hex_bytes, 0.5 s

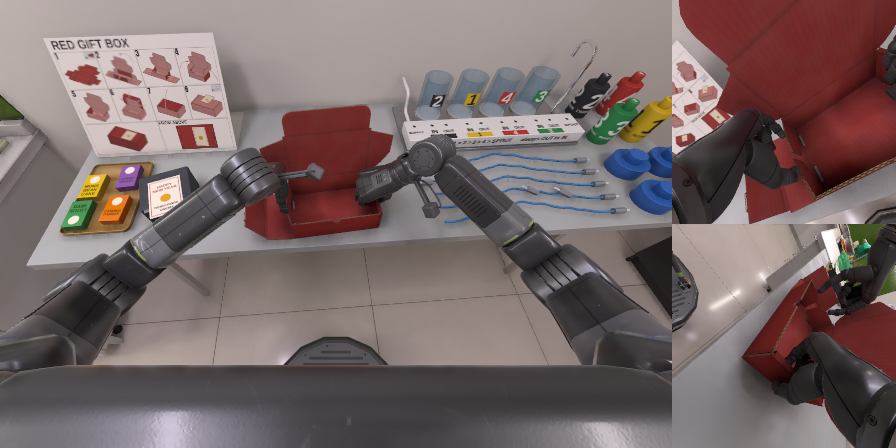R 90 566 419, 3 94 33, -98 8 -15, 7, tips 16 29 125, 16 58 125, 6 45 73, -10 40 63, -22 39 59. L -123 519 395, 5 100 0, 12 -1 -99, 33, tips 16 -14 124, 16 -80 125, 6 -44 73, -10 -40 65, -21 -40 59. Base. Head 0 58. Camera 1455, 0 85 53, 100 0 0

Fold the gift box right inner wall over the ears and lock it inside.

7D47E07BF7377FC852FFF8008008008077D38048008008008008008008008008008057F3806800800800A69800800800800800800800800800800800800800800800800800800800800
